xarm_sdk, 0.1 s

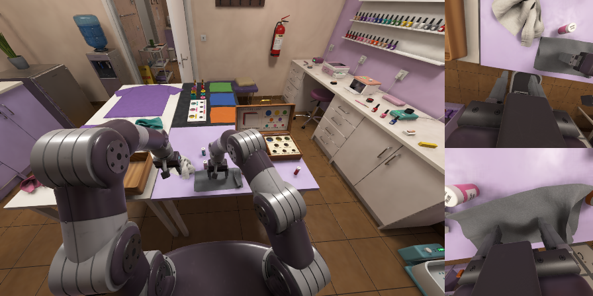R 494 -10 828, 0 0 -100, 0 -100 0, 80. L 437 190 971, 13 -1 -99, 1 -100 1, 45. Base. Camera 24 -4 1523, 70 -4 -71, -6 -100 0
right.set_servo_cartesian([494.1, -10.4, 827.9, 179.8, 0.0, 0.3])
right.set_gripper_position(726)
left.set_servo_cartesian([436.8, 190.4, 970.5, 179.5, -7.6, 0.4])
left.set_gripper_position(411)
base.move(0.0, 0.0, 0.0)

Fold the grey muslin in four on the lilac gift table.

right.set_servo_cartesian([493.9, -10.6, 821.9, 179.9, -0.1, 0.3])
left.set_servo_cartesian([436.8, 190.5, 970.5, 179.6, -7.5, 0.4])
left.set_gripper_position(415)
base.move(-0.1, 0.0, 0.0)
